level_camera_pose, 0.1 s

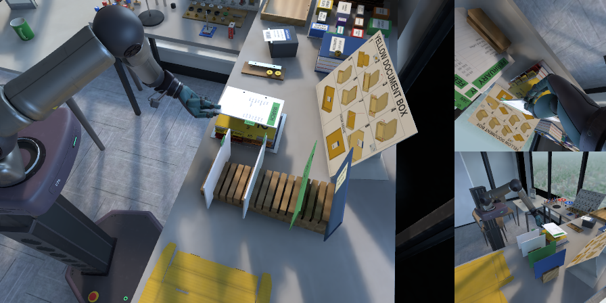R -46 756 653, 98 -11 -19, 8 99 -12, 0, tips 15 39 124, 22 53 125, 6 54 124, -9 41 57, -21 38 54. Base. Camera 882, -1 84 54, 100 2 0
R489689413598489481508599488000t500500500i500500500m500500500r500500500l500500500 B500500500

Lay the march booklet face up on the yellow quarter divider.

R489692413597489481509599488000t506538478i497480490m498483490r500500499l501500500
